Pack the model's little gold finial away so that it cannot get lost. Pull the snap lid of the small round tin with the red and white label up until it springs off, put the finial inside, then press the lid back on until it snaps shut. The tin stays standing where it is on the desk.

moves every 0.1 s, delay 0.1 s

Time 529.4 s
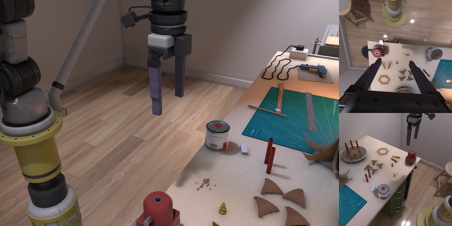C529 R500570383500600500549500587080e436485410

hold
R504503505500501500500
R509508514500502500500
R515515525501504499500
R522521535501505499500
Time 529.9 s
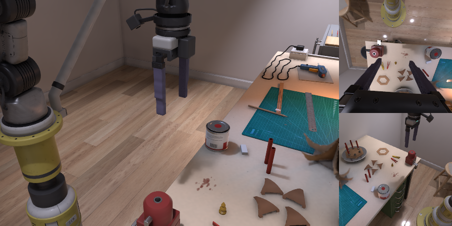C529 R503572388500600500551500586080e437486410

R526524540501506499500
R527525541501507499500
R527525542501507499500
R527525543502506499500
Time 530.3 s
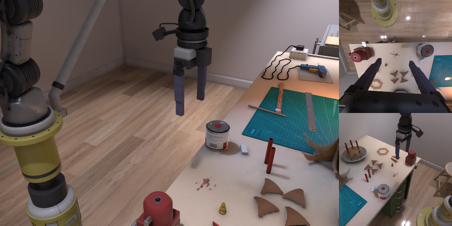C529 R515583405501600501560498580080e446490415

R528525542502506499500
R527525542501507499500
R527525542501507498500
R527525542502506498500
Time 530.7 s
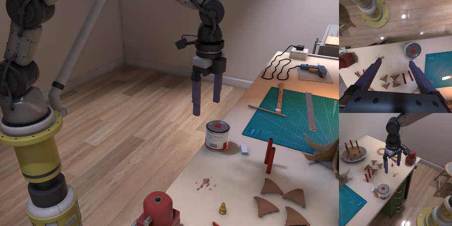C529 R527594424502600502567497574080e459498422

R525528538502506499500
R520532531501505499500
R513530521501503499500
R506525509
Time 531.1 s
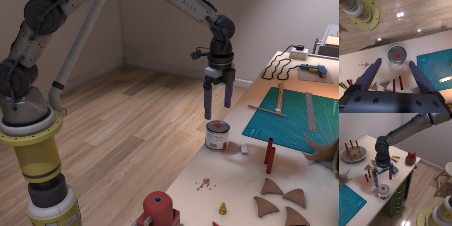C529 R537607439504600504573495568080e470509430

R502516502
hold
hold
hold
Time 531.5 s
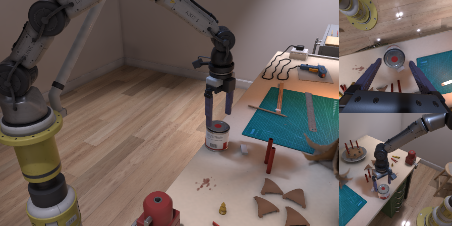C529 R538613441504600504573494568080e473513431

R500500500
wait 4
R500507499
R499514499
R499516499
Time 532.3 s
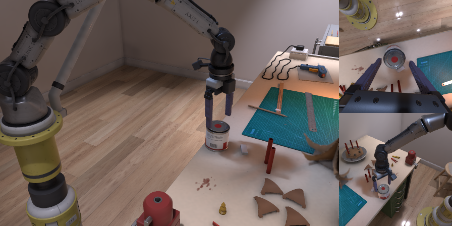C529 R538615440504600504573494568080e473513431

R500512500
R500507500
hold
hold
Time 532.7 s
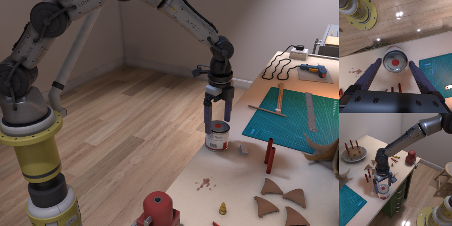C529 R537619440504600504573494568080e475516431

hold
R500500500500500500489
hold
hold
hold
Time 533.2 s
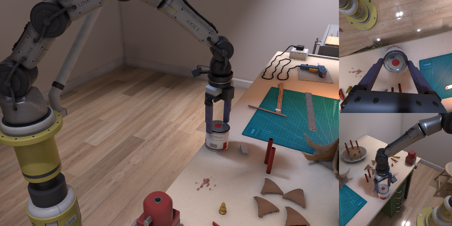C529 R537619440504600504573494568071e475516431

R500500500500500499489
R500499500501500498500
R500499500502500498500
R499499499502500498500
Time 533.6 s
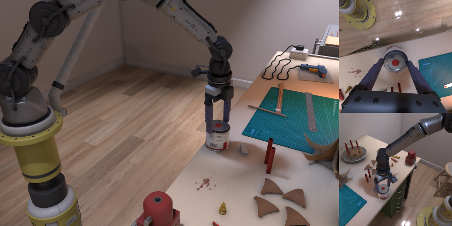C529 R537619440506600505573492568069e474515431

R500499500502501498500
hold
hold
R500499500500500500509
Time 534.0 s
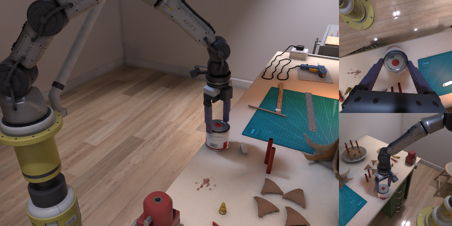C529 R537619440508599507574489567069e473514430

R500498500
R500494500500500501509
R500491499499500502500
R499489499497500502500
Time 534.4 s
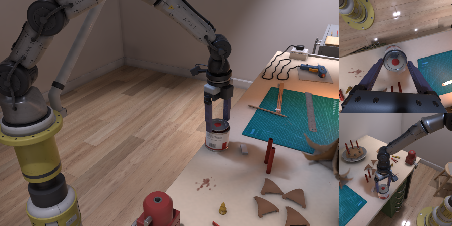C529 R537617440507600507574490567070e473514430

R499488500497500502500
R500492500
hold
hold
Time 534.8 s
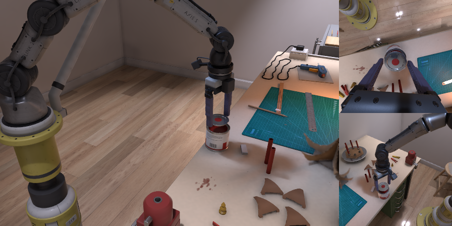C529 R537613440505600504574494567070e472512431

hold
R498500489500499501490
R496499477499499502500
R494499464498500502500
R492502456497501503500
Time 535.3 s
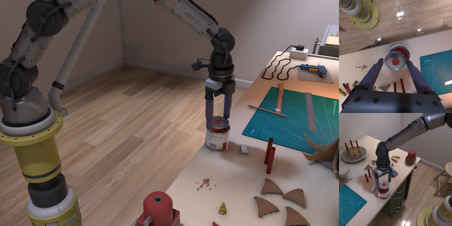C529 R536613435503600504573495568069e472512428

R493513461
R495526471498500501500
R498537484
R499542495
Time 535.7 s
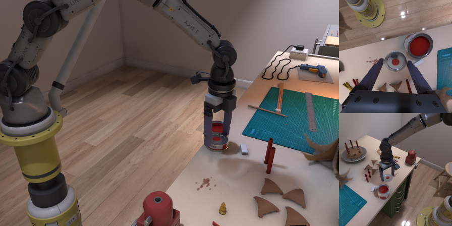C529 R533619419500600501574499567069e474514421

R500535500
R501523500500500500500
R500515500
R500510500
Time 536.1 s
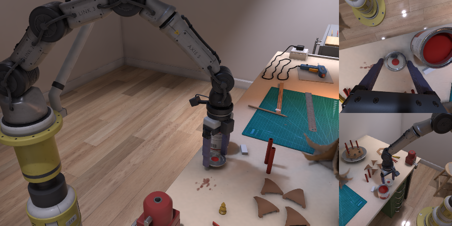C529 R533634417500600500574500567069e479523420

R500505501
hold
R500500500
hold
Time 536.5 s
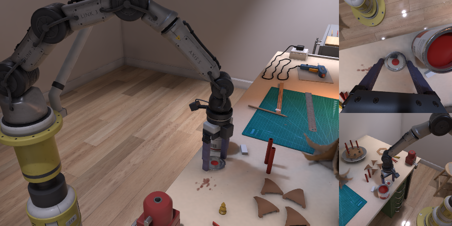C529 R533637417500600500574500567069e480524420

R500500500500500500511
hold
hold
hold
hold
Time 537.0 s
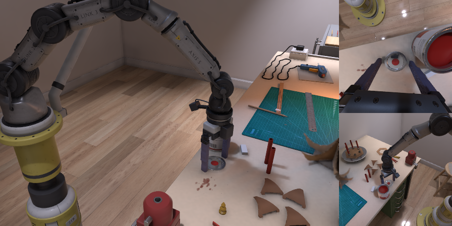C529 R533637417500600500574500567080e480524420

hold
R500490500
R500479499
R500468495
R499463489
R500467477
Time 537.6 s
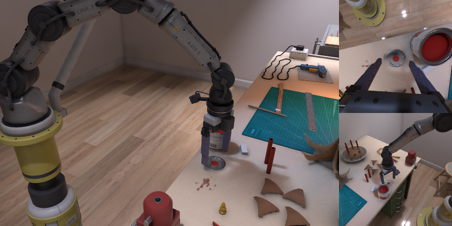C529 R533628416500600500574500567080e477519419

R499477465500500500489
R499488456
R499497451500500500485
R498502450
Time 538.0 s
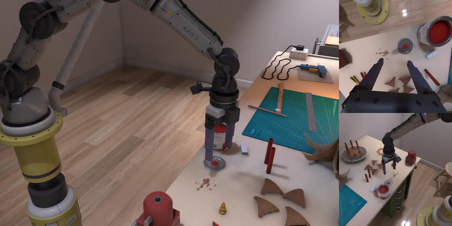C529 R533617402501600500574499567069e473514412

R499505451499500500486
R500512455
R499518462
R499517473
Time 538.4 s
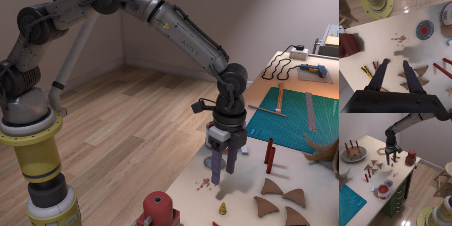C529 R532620381500600500574500567044e473518400

R500513484500500500500
R500507493
hold
hold
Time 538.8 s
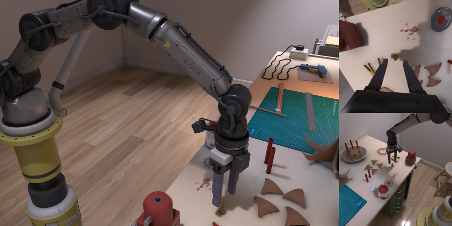C529 R532626373500600500574500567044e475523395

hold
R500500500
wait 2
R501510500
R501520500500500500490
R500523500
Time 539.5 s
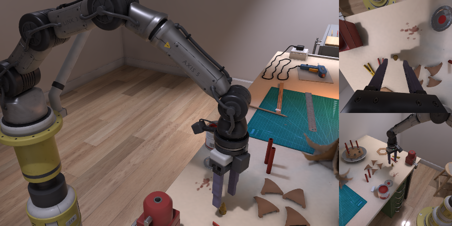C529 R532627373500600500574500567044e475524395

R500519500
R500511500
hold
hold
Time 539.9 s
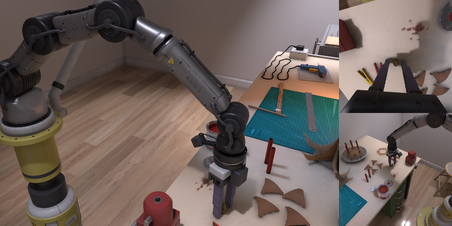C529 R532636373500600500574500567034e477529394

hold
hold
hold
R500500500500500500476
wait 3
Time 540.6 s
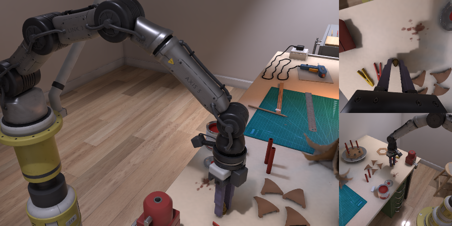C529 R532636373500600500574500567015e477529394

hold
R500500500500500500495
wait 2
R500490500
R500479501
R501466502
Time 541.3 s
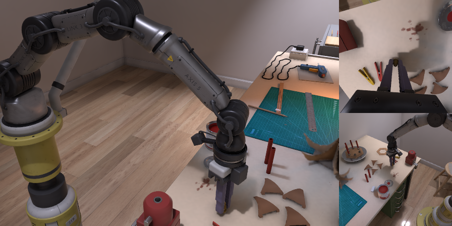C529 R532632373501600500574500567014e477528394

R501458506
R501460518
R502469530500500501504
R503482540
